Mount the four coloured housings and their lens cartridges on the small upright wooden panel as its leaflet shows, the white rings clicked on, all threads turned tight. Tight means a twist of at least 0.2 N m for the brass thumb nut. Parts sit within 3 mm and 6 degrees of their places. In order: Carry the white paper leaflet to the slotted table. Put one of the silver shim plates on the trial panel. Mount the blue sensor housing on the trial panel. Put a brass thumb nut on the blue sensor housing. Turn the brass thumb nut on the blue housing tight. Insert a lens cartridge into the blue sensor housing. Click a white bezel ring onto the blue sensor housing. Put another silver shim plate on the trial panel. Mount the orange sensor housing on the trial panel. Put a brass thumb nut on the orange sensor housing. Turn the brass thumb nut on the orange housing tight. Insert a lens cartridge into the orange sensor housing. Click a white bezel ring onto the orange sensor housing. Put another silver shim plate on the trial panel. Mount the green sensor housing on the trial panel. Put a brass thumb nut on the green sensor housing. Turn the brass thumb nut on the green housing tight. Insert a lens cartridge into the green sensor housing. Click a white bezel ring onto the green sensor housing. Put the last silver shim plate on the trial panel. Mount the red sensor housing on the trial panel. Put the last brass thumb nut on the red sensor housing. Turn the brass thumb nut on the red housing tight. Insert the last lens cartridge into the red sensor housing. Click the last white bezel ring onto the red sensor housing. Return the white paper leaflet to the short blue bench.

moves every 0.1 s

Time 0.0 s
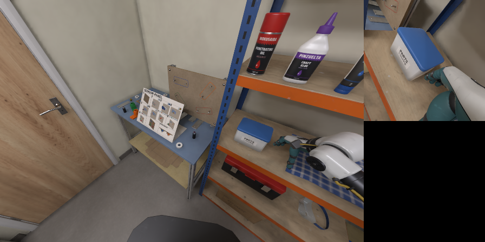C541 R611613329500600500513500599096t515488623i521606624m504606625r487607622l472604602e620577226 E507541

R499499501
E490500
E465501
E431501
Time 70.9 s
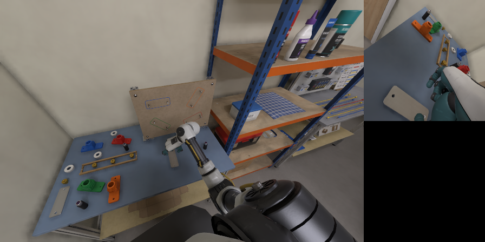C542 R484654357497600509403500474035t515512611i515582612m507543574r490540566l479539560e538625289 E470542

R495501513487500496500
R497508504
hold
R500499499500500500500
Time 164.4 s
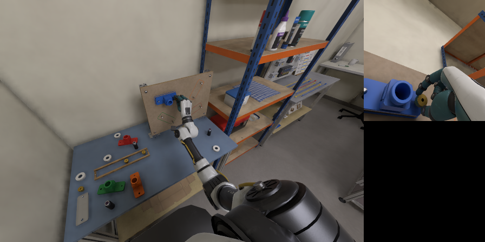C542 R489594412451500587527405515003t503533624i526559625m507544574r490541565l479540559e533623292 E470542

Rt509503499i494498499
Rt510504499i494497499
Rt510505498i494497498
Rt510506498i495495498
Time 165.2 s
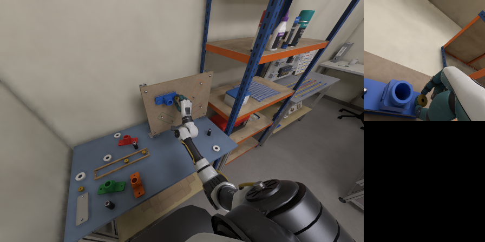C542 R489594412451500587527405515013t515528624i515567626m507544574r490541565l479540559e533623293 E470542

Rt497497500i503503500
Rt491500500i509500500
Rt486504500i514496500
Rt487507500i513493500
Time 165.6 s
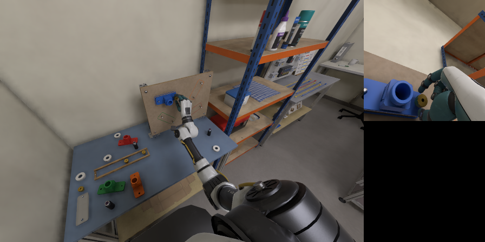C542 R489594412451500587527405515012t504528624i527566626m507544574r490541565l479540559e533623293 E470542

Rt493507500i507493500
Rt501508500i500493499
Rt505508499i495492498
Rt506508499i495492498
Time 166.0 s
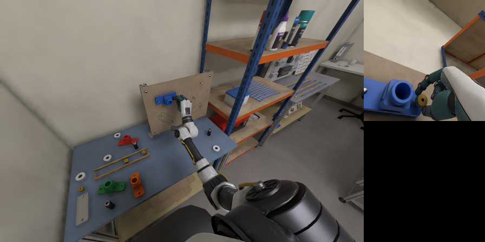C542 R489594412451500587527405515001t501535624i528558625m507544574r490541565l479540559e533623292 E470542

Rt506504499i496496499
Rt507504500
Rt508503500i496497499
Rt509504499i495498499
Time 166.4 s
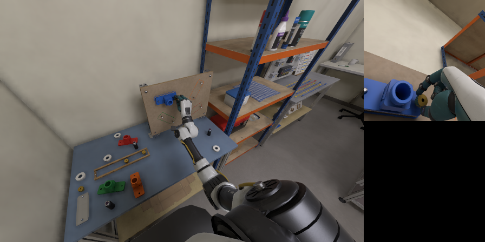C542 R489594412451500587527405515004t504533625i526560626m507544574r490541565l479540559e533623293 E470542

Rt510504498i494498498
Rt510505498i493497498
Rt510505498i494496498
Rt508506498i495495498
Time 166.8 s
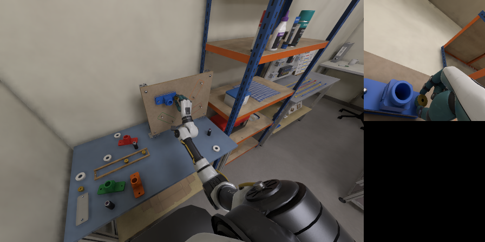C542 R489594412451500587527405515009t512530624i517564625m507544574r490541565l479540559e533623293 E470542

Rt507507498
Rt503498500i499502500
Rt502495500i500505500
Rt499496500i501504500
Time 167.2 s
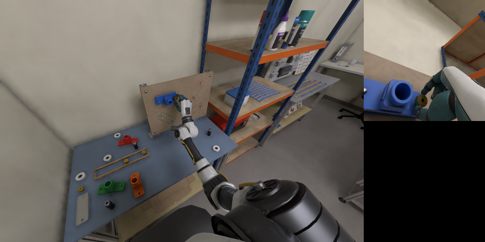C542 R489594412451500587527405515014t516526624i515568625m507544574r490541565l479540559e533623293 E470542

Rt493498500i506502500
Rt487503500i512498500
Rt486506500i514494500
Rt490508500i509493500
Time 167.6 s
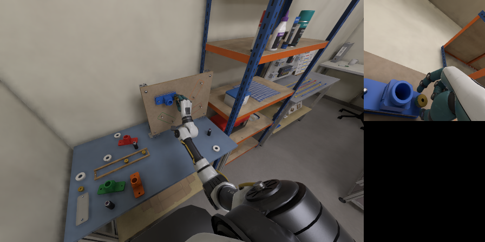C542 R489594412451500587527405515012t504528624i527566625m507544574r490541565l479540559e533623293 E470542

Rt497508500i502493500
Rt504508499i497492499
Rt506508499i495492498
Rt507505500i496495499
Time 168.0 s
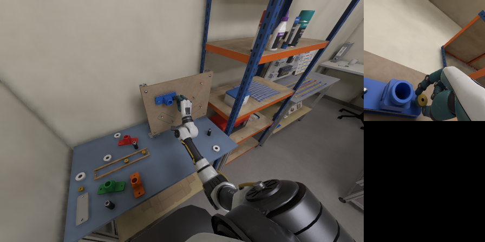C542 R489594412451500587527405515001t501535624i528558625m507544574r490541565l479540559e533623292 E470542

Rt507504500
Rt507503500i496497499
Rt508503499i495498498
Rt509503498i494498498
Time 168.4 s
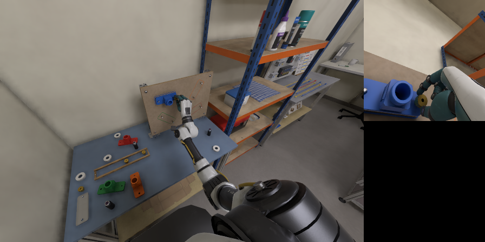C542 R489594412451500587527405515005t505532624i524561625m507544574r490541565l479540559e533623292 E470542

Rt510504498i494497498
Rt510505499i494496499
Rt509506499i495495499
Rt508507498
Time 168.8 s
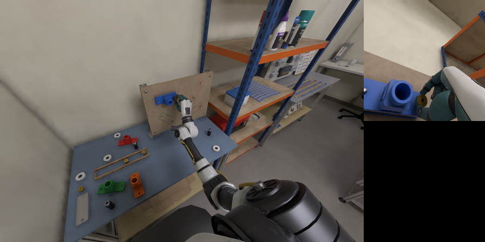C542 R489594412451500587527405515009t513530624i517564626m507544574r490541565l479540559e532623293 E470542

R499498499t504499500i498501500
Rt502496500i499504500
Rt501495500i500505500
Rt496497500i504503500
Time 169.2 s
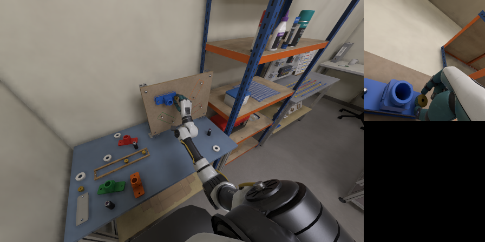C542 R489594413451500587527405515016t515525624i516569626m507544574r490541565l479540559e532623293 E470542

Rt490501500i510499500
Rt485505500i513495500
Rt487507500i512493500
Rt494508499i505493499
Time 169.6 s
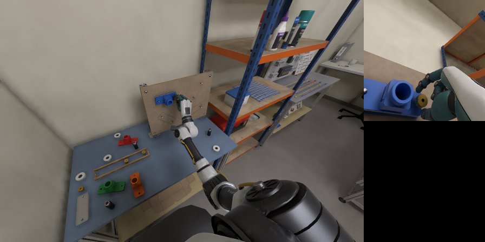C542 R489594413451500587527405515010t501529625i529564626m507544574r490541565l479540559e532623293 E470542

Rt502508499i499492498
Rt506509499i495492498
Rt507505500
Rt507504500i497497500
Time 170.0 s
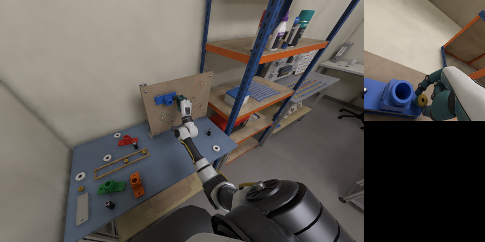C542 R489594413451500587527405515001t502534624i528558625m507544574r490541565l479540559e532623293 E470542

Ri496497499
Rt508503499i495498499
Rt509504499i495498499
Rt510504498i494497498
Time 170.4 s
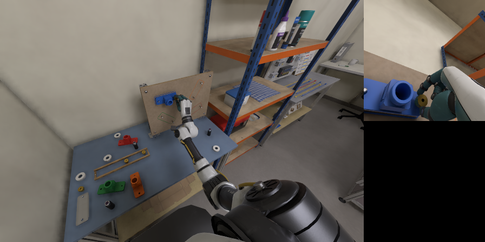C542 R489594413451500587527405515006t506531624i524561626m507544574r490541565l479540559e532623293 E470542

Rt510505498i494497498
Rt510506498i494496498
Rt508507498
Rt505500500i497501500
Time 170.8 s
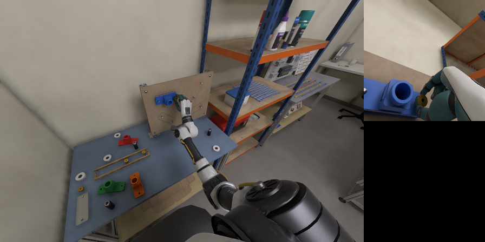C542 R489594413451500587527405515010t514529624i516564625m507544574r490541565l479540559e532623293 E470542

Rt503497500i499503500
Rt502496500i499505500
Rt499497500i502504500
Rt492499500i507501500
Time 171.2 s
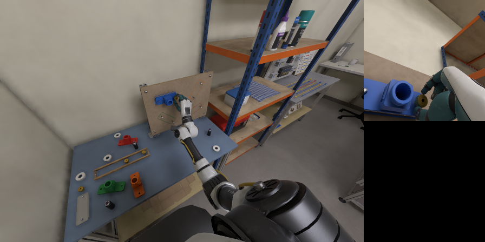C542 R489594413451500587527405515016t515525624i517569626m507544574r490541565l479540559e532623293 E470542

Rt486503500i512496500
Rt485507500i513493500
Rt491508500i508493500
Rt499508499i501493499
